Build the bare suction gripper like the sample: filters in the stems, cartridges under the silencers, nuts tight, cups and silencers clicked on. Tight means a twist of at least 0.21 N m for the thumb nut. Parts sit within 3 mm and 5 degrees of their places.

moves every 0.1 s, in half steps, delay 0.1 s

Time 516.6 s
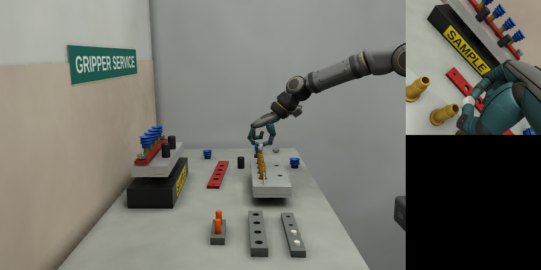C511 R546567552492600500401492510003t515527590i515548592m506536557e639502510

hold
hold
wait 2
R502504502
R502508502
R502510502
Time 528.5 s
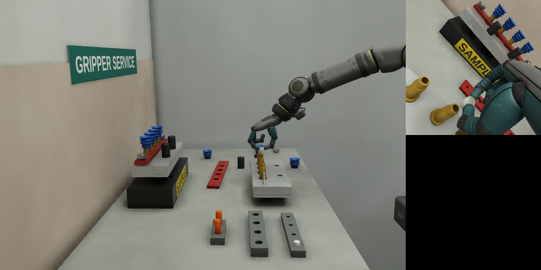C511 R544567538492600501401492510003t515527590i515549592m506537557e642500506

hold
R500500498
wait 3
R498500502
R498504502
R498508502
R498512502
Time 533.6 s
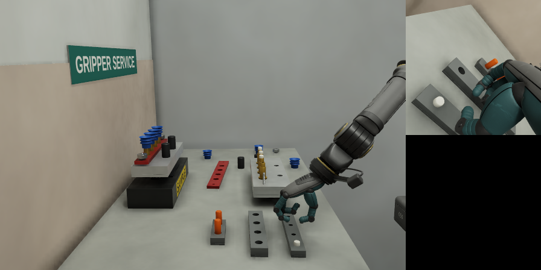C511 R548588445492600501401492510010t514524590i514555591m506537562e637502477

R501518480
R500508494
hold
hold
hold
hold
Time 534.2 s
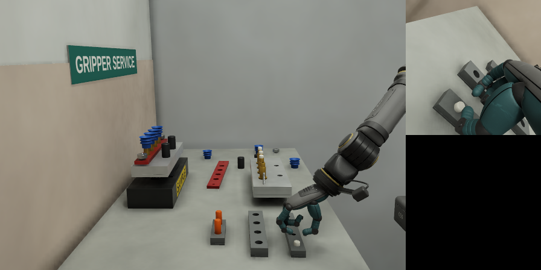C511 R549590442492600501401492510010t514524590i514555591m506537562e636503475

hold
hold
R500498504
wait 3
R496510502
R494520502
R494526502
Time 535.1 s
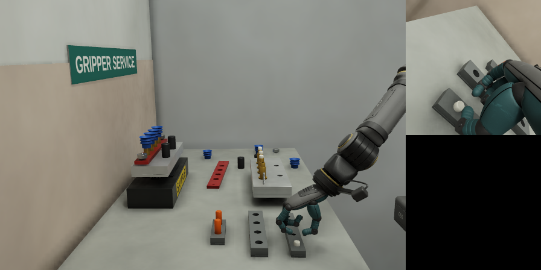C511 R548592443492600501401492510010t514524590i514555591m506537562e635504474

R498526500
R500520502
R500516502
hold
hold
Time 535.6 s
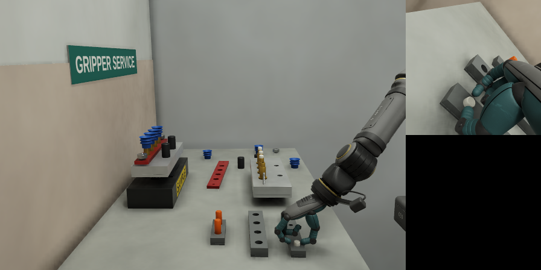C511 R548596443492600501401492510010t514524590i514555591m506537562e634506472

Rt500500501
hold
hold
Rt501504501i501495501
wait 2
Rt500502500i500494499
Rt500497500i500499499
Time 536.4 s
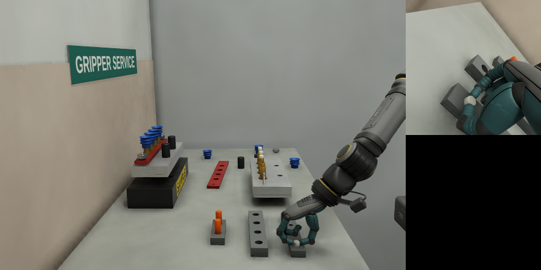C511 R548596442492600501401492510004t515527590i515550592m506537562e634505472

Rt500500499i500497498
Rt500501499i501497498m500500497
hold
Rt500503499i500497499
Rm500500497
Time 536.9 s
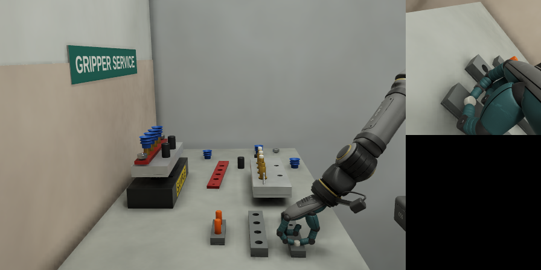C511 R548596442492600501401492510004t515527589i515549591m506537559e634506472

Rt500501500i500498500
hold
hold
R500498502
R500494502
R500490502
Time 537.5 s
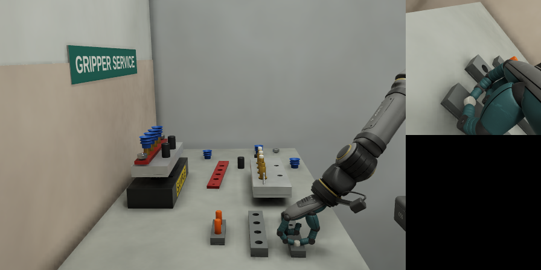C511 R548596442492600501401492510004t514527590i515549592m506537557e634505472

R500486502t501503500i501497499
R500484502
R498482504
R498478512
R497474524
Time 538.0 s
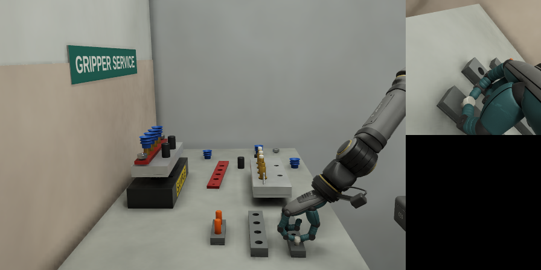C511 R548593443492600501401492510003t515527591i516549592m506537557e635504474

R498468542
R498466560
R495462580
R494458596
R494458608
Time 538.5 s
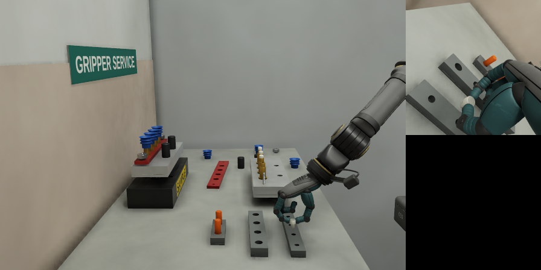C511 R547586455492600501401492510003t515527591i516549592m506537557e640500482

R494458614
R492460616
R492460616t500503498
R492462616t500504498i500496498
R494464618m500500499
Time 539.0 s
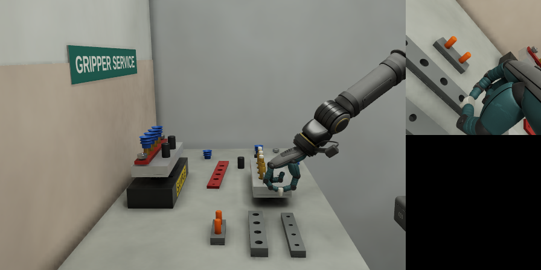C511 R546576481492600501401492510003t515527590i516549592m506537557e646497491

R494466618
R494468618
R492470616
R492474612m500500499
R494480600
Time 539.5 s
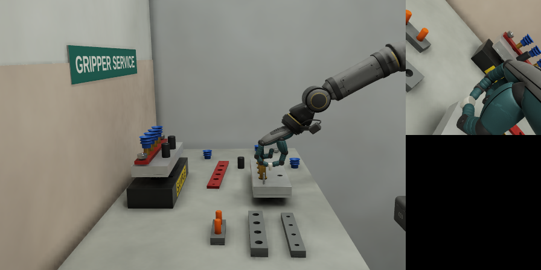C511 R544569507492600501401492510003t515527590i515549592m506537556e646497498

R495486586
R497496566
R498502548
R499504526t500503499i500497499
Rm500500501
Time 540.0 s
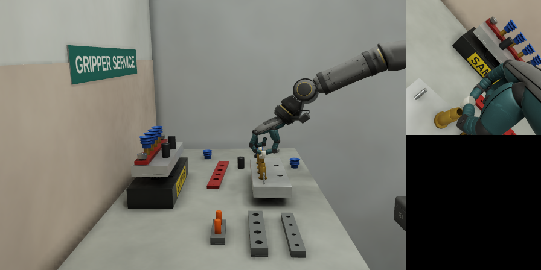C511 R543567524492600501401492510003t515527590i515549592m506537555e644498502

hold
Rm500500502
hold
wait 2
R498502500
hold
